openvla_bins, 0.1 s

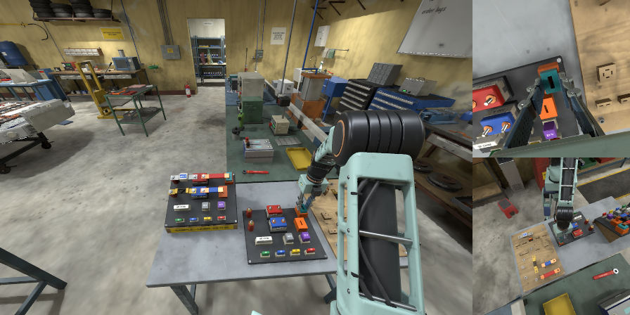R 320 231 752, 0 80 59, 100 -4 5, 29. Base. Camera 691, 0 -81 -59

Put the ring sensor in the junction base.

128 128 127 128 128 128 74 128 128 128
